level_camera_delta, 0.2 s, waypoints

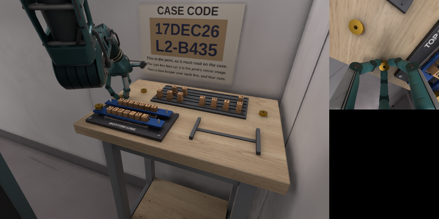R -171 337 706, 0 100 0, -40 0 -92, 21, tips 0 -17 152, 17 10 152, -17 10 153. Base. Camera 354, -1 50 87, 100 1 0

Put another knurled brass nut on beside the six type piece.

R500490500500500500485t500507497i493495497m509494496 B500500500
